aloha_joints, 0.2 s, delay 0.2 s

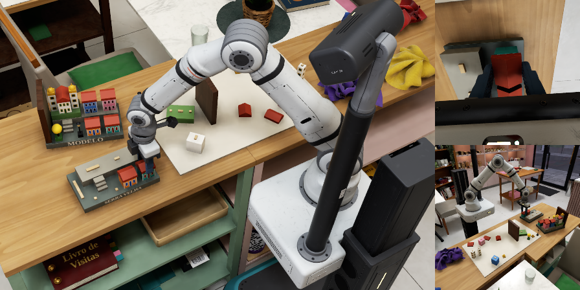R joints -49 38 105 0 36 138, 408 399 75, 0 1 -100, -100 -1 0, 42. Torso joints 530. Base. Camera -591 812 1437, 54 -36 -76, -50 -86 5
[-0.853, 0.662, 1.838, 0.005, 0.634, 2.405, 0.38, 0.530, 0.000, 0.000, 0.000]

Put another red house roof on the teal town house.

[-0.853, 0.673, 1.838, 0.005, 0.621, 2.405, 0.29, 0.530, 0.000, 0.000, 0.000]
